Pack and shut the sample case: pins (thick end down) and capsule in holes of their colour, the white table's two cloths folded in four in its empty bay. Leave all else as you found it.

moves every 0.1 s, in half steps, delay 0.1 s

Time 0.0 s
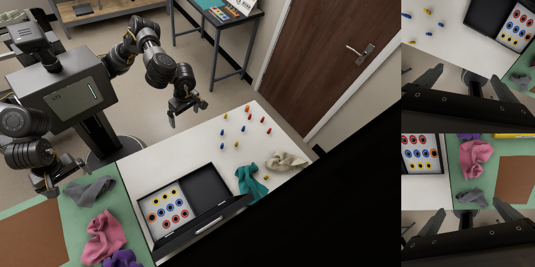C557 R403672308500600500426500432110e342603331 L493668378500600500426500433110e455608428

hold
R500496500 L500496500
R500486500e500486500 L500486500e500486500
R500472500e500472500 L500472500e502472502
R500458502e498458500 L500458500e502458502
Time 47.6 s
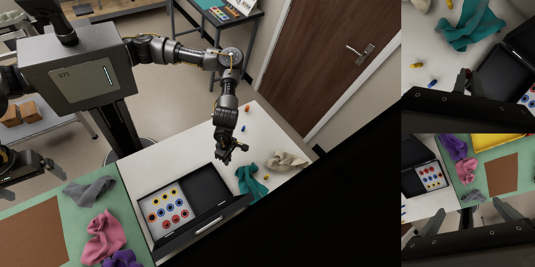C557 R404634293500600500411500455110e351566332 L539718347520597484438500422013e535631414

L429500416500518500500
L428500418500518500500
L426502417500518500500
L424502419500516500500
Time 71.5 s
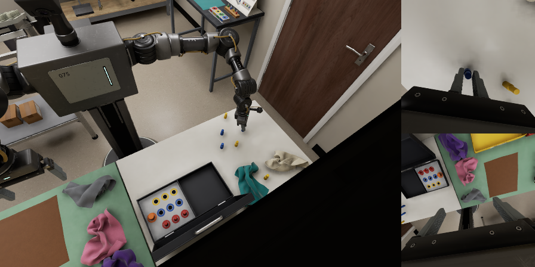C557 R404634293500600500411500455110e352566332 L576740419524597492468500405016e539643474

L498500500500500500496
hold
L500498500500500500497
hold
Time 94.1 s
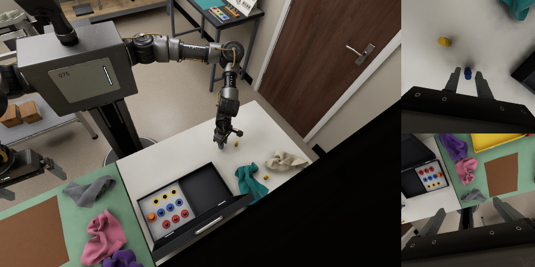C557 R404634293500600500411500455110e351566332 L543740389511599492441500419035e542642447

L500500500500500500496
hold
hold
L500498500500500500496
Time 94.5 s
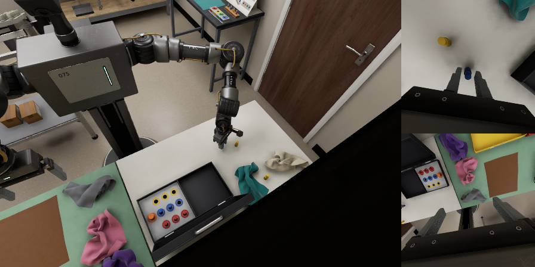C557 R404634293500600500411500455110e351566332 L543740389511599492441500419031e542642447

hold
L500500500500500500496
hold
L500500500500500500496
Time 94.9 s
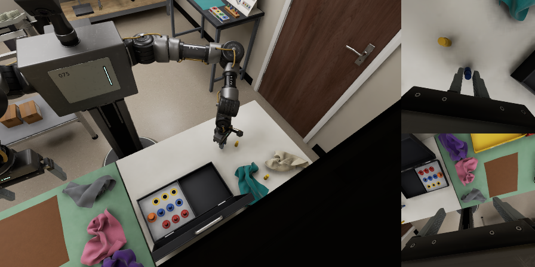C557 R404634293500600500411500455110e351566332 L543740389511599492441500419023e542642447

hold
L500498500500500500496
hold
L498500500500500500496
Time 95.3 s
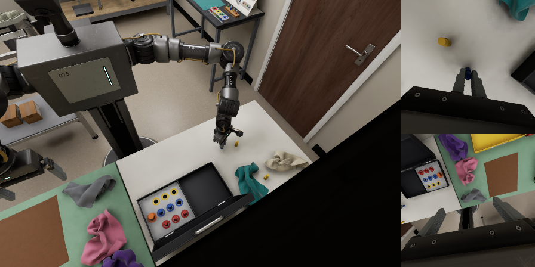C557 R404634293500600500411500455110e351566332 L543740389511599492441500419015e542642447

hold
hold
L500496500
L500488500500500500497
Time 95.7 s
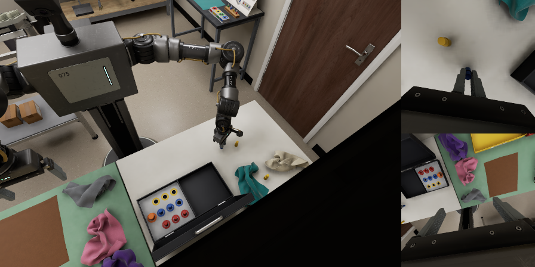C557 R404634293500600500411500455110e351566332 L543739389511599492441500419013e542642447

L500472500500500500497
L500458500500500500497
L498440498500500500497
L497426494500500498497
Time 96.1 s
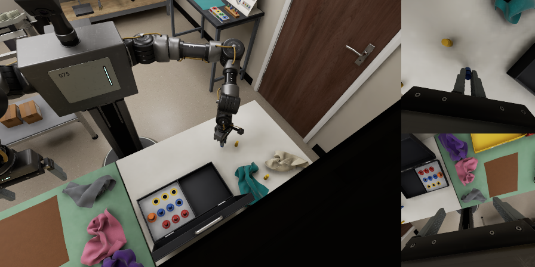C557 R404634293500600500411500455110e351566332 L543730388511599492441500419013e542639449

L487422476500502500497
L475434448500508500497
L462454420500512500497e494468423
L454478405502514500497
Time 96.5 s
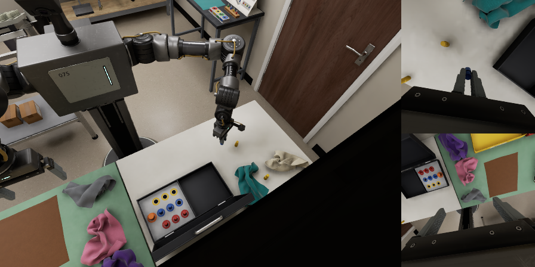C557 R404634293500600500411500455110e352566332 L537718377511599491437500422013e542633442

L453494401502514500497
L449500398500516500497
L447500402500516500497
L442500405500516500497
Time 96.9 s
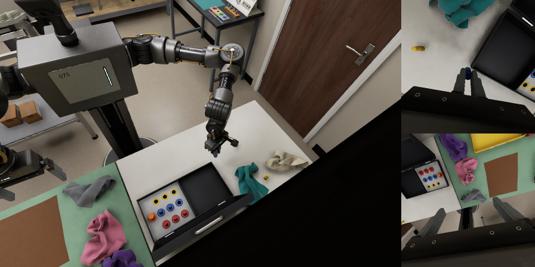C557 R404634293500600500411500455110e352566332 L529718359510599491430500429013e538631421

L440500407498514500497
L436500409498514500497e460496410
L433502412500514500497e454496409
L429502414500514500497e447494410
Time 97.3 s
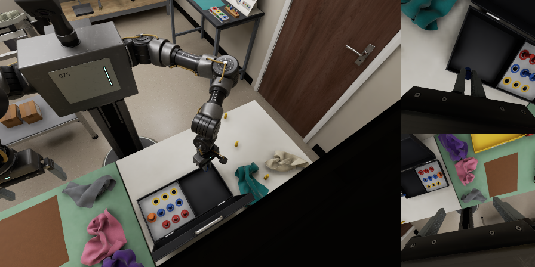C557 R404634293500600500411500455110e352566332 L514718339509599490422500437013e530631402

L427502416500514500497
L424502417500514500497
L424500417498512500497
L426502419498512500506
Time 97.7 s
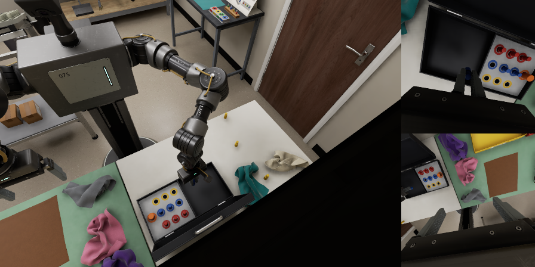C557 R404634293500600500411500455110e352566332 L499719322508599489417500444013e517631385

L431514428498512500500
L443534442500510500500
L463550461500506500500
L484554482
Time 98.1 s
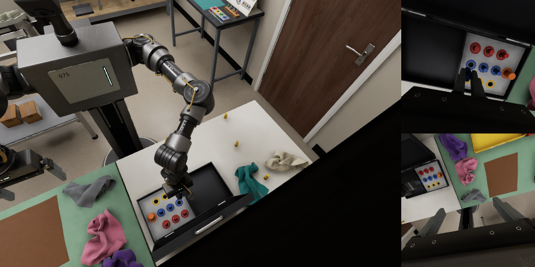C557 R404634293500600500411500455110e352566332 L489726312507599489414500449013e505636373

L499548496e491526493
L500536500
L500520500
hold
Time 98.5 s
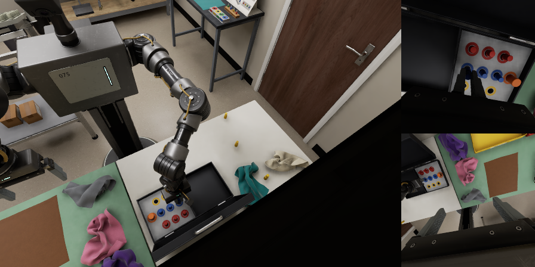C557 R404634293500600500411500455110e352566332 L489732311507599488414500449013e504641372

hold
hold
hold
hold
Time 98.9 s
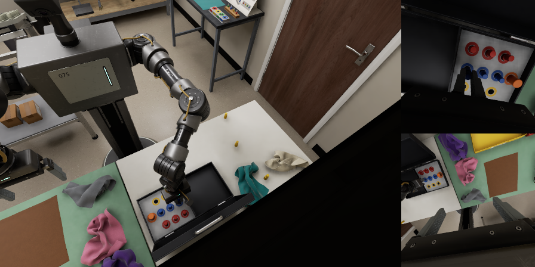C557 R404634293500600500411500455110e352566332 L489733311507599488414500449013e504641372

hold
L500500502
hold
L500500502
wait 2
L500504500
L500508500
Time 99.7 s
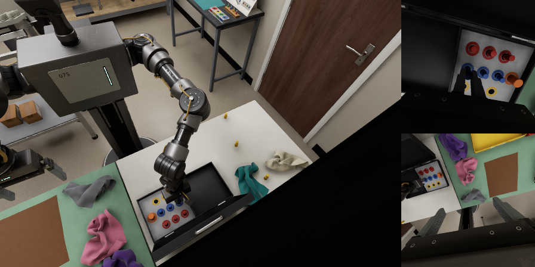C557 R404634293500600500411500455110e352566332 L489733312507599488414500449013e504641372

L500510500
L500508500
L500510500
L500512500
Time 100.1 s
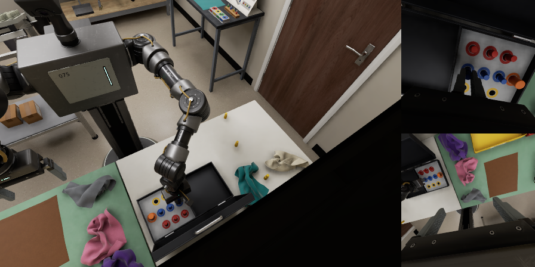C557 R404634293500600500411500455110e352566332 L489735312507599488414500449013e504642372

L500514500
L500512500
L500512500
L500508500
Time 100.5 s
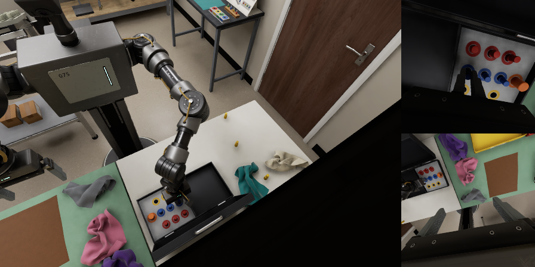C557 R404634293500600500411500455110e352566332 L489737312507599488414500449013e503644372

L500506500
L500502500
hold
L500502500500502500500
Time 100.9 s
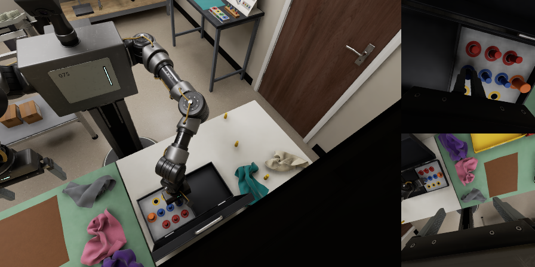C557 R404634293500600500411500455110e352566332 L489738312507599488414500449013e503645372

hold
hold
L500502500500500500515
hold
hold
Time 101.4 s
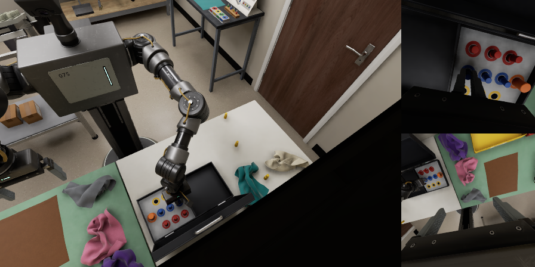C557 R404634293500600500411500455110e352566332 L489738312507599488414500450023e503645372

hold
hold
hold
L500490500
L500480500
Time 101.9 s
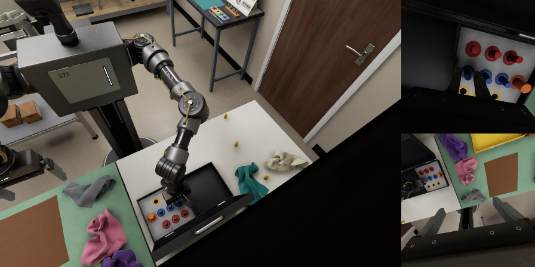C557 R404634293500600500411500455110e352566332 L489738312507599488414500450028e503645372

L500464500
L502450502
L511434508498498500500e518452515
L522428515
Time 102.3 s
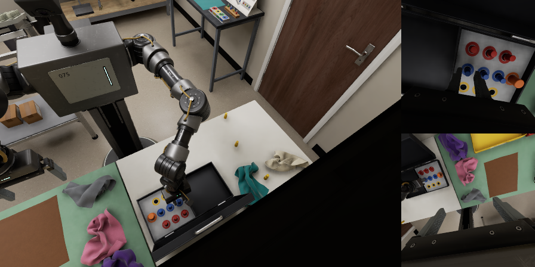C557 R404634293500600500411500455110e352566332 L490730312507599488414500450028e505638374

L548442533496494497500
L572464550496492497503
L591482561494490497500
L596492563494490497504e568488578
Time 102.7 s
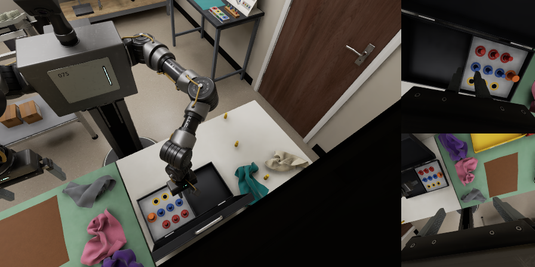C557 R404634293500600500411500455110e351566332 L503720320509598485416500445031e517633384

L594496563495490495500
L595494561495490495500
L595494557495490495500
L598496553495490495500
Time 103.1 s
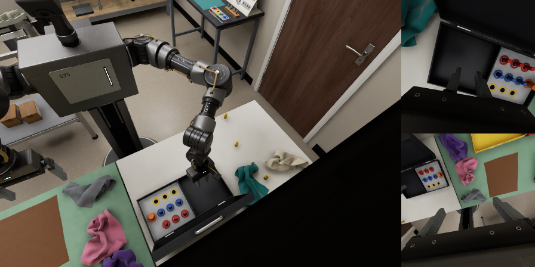C557 R404634293500600500411500455110e352566332 L519719331513598482420500440032e529632400

L601498548495490495500e535496567
L606498540495488495503
L608500535495488495500
L609502529495488495500
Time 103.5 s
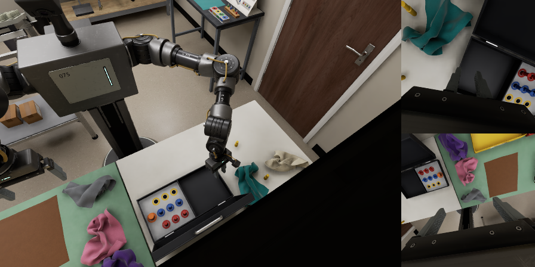C557 R404634293500600500411500455110e352566332 L540718340517596479424500434035e535632413

L608502523495490493500
L611502517495490493500
L612502509495490493500e501502504
L614502505495490493500
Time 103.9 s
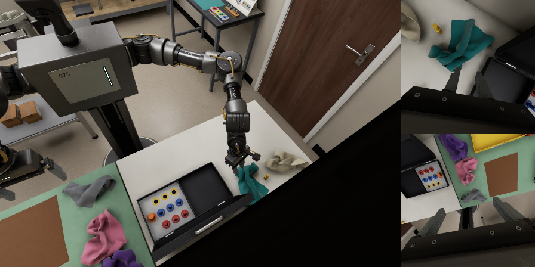C557 R404634293500600500411500455110e352566332 L562719345522595477429500429035e537634417

L611500501495490493500
L611506501495488493500
L607516500495490495500
L597532501497490496500
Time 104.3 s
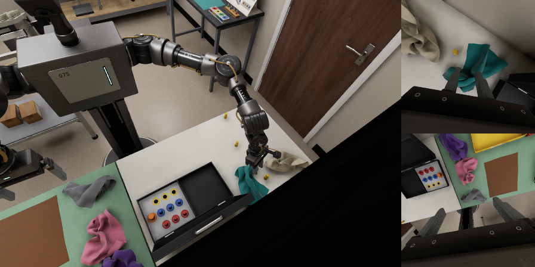C557 R404634293500600500411500455110e351566332 L587720345528593476435500424035e534638410

L567554499497494496500
L537572497499496496500
L512572498e465568459
L503562496
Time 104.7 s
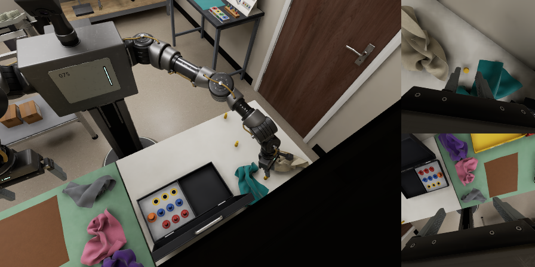C557 R404634293500600500411500455110e352566332 L597733346530592476438500422035e527652398

L500544498
L498530498
L500514498
hold
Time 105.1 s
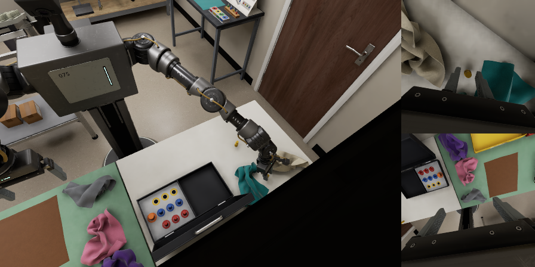C557 R404634293500600500411500455110e352566332 L597740345530592476438500422035e522660395

hold
hold
L498498500500500500496
hold
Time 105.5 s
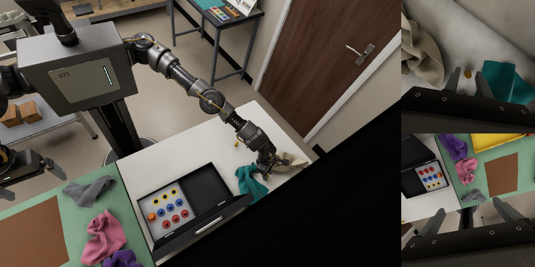C557 R404634293500600500411500455110e352566332 L597740345530592476438500422035e522660395

hold
L500500500
hold
hold
L500500500500500500496
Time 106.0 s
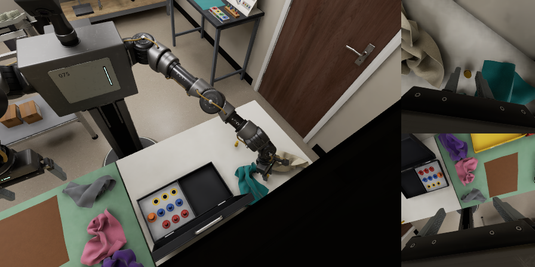C557 R404634293500600500411500455110e352566332 L597740345530592476438500422031e522660395

hold
L500500500500500500496
hold
L500498502500500500496
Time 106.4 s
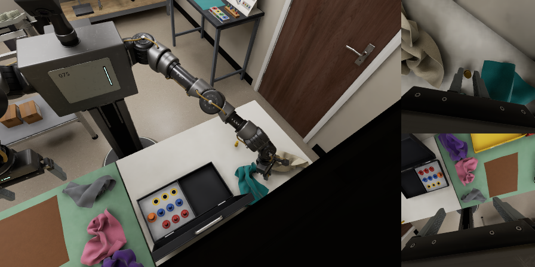C557 R404634293500600500411500455110e352566332 L597740345530592476438500422023e522660394

hold
L500498500500500500496
hold
L498500500500500500496
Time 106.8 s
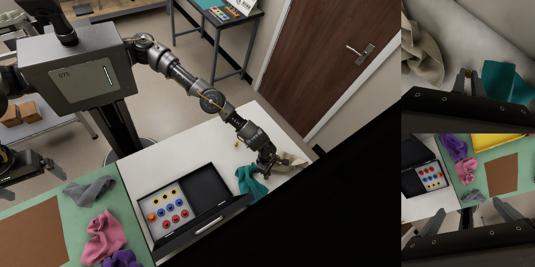C557 R404634293500600500411500455110e352566332 L597739345530592476438500422015e522660394

hold
L500500500500500500497
L500492500
L500482500500500500497
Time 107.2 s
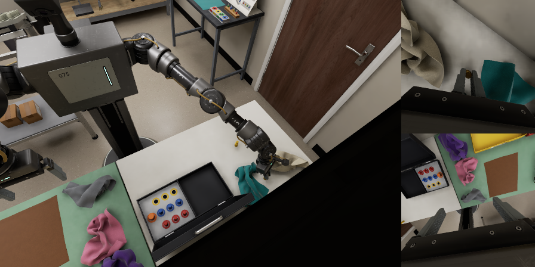C557 R404634293500600500411500455110e352566332 L597739345530592476438500422013e522659395

L500464500500500500497
L498450502500500500497
L496430501500500500497
L486422500500502500497
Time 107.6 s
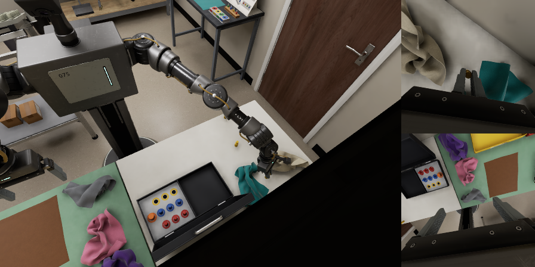C557 R404634293500600500411500455110e352566332 L597732345531592476438500422013e528650399

L458426494500506500497
L429438490500510500497
L405462487500514500497
L393484488500516502497
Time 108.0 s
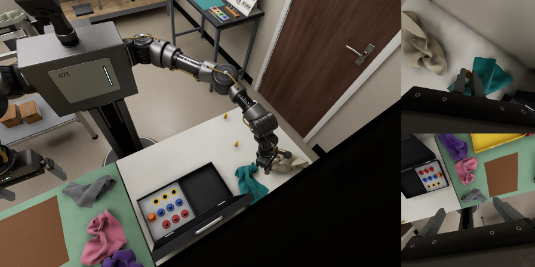C557 R404634293500600500411500455110e352566332 L587718344530592474434500425013e535638414

L387498485500516502497
L389504485500516502497e507494523
L387506485500516502497e505496509
L387504485500514502497e500494498
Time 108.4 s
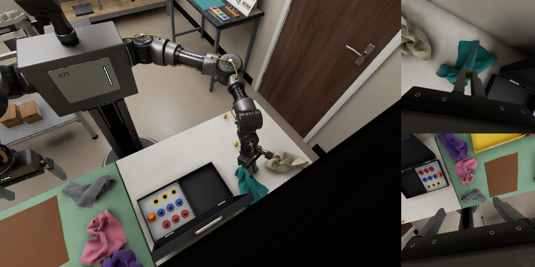C557 R404634293500600500411500455110e351566332 L566717341527592471426500432013e538637419

L387502483502514502497
L388502479502516500497
L388502477500516500497
L390502475500516502497
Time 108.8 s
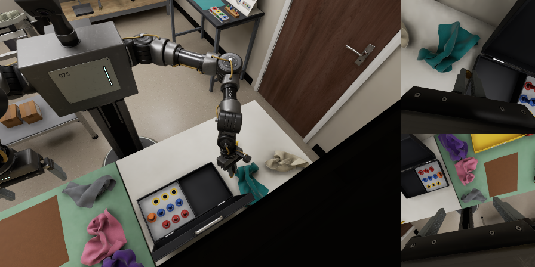C557 R404634293500600500411500455110e352566332 L540717337524592468419501441013e536637416

L392500476500514502497e483496457
L391502473500514500497e477492446
L391502471500514500497
L393500468500514500497
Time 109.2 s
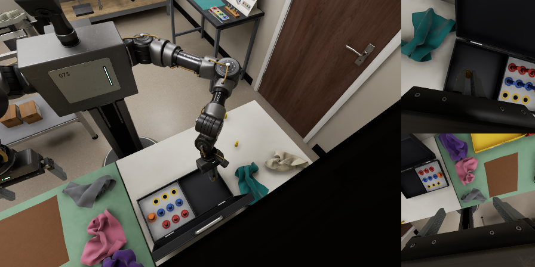C557 R404634293500600500411500455110e352566332 L521718332521592466414500448013e532636406

L394500466502514502506
L394502466502514500500
L394502466500514500500
L394502464500514500500e449500431
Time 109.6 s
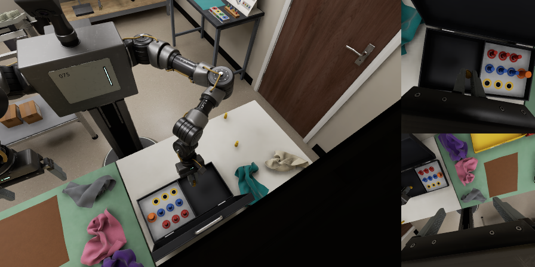C557 R404634293500600500411500455110e352566332 L497718325517592465409500458013e524637393

Re498498498 L396502464500514502500e446496434
L394502462500514500500e439496431
Re502506502 L396504464500514500500e436504437
L400504464500514500500e436506439
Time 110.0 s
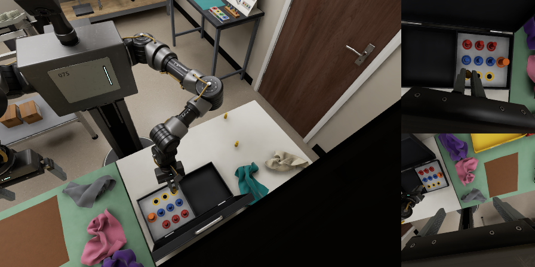C557 R404634293500600500411500455110e351565331 L476718317513592463406500467013e512637379

L415526470500512500500e442518450
L435538475498510500500e454526464
L463554489e476544483
L486554496e490554497
